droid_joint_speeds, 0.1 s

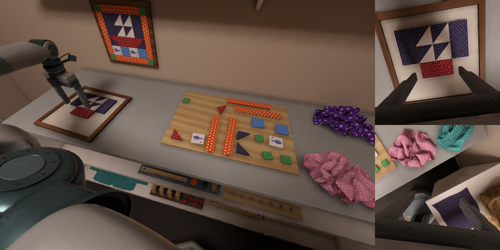R joints 105 68 -80 123 -72 106 -103, 452 -364 274, 0 0 -100, -32 -95 0, 128. L joints 67 97 -80 71 97 -80 -12, 340 843 71, 0 -1 -100, 24 -97 1, 119. Torso joints 661. Base. Head 34 47. Camera 120 46 586, 57 38 -73, 56 -83 0

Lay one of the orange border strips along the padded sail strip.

[-0.01, -0.02, -0.01, -0.03, -0.01, 0.00, -0.02, 0.00, 0.00, -0.03, 0.00, -0.03, -0.01, -0.01, 0.00, 0.07, 0.000, 0.021, 0.011, -0.10, 0.00, 0.00]
